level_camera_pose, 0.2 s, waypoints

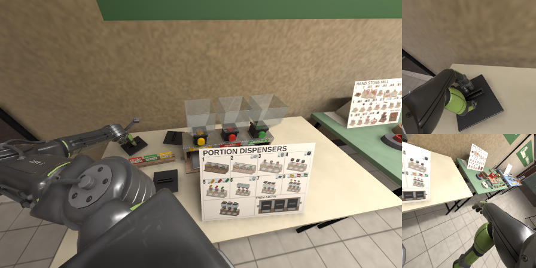R 429 287 -89, 0 100 0, 73 0 69, 96, tips 15 -26 115, 21 120 115, 4 120 116, -13 121 113, -28 116 93. L -403 579 547, 17 97 19, 75 0 -66, 23, tips 15 -28 124, 24 -65 125, 6 -66 126, -10 -40 67, -21 -39 59. Base. Head 47 43. Camera 616, 0 68 73, 100 0 0
R607572228500600500573500569096t500500500i500500500m500500500r500500500l500500500 L399645387517597519575500434023t500500500i500500500m500500500r500500500l500500500 B500500500 E500500

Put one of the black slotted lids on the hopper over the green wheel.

R607572228499600500573500569096l499502498 L399647387517597519575500433011t500496500i500507500m500508500
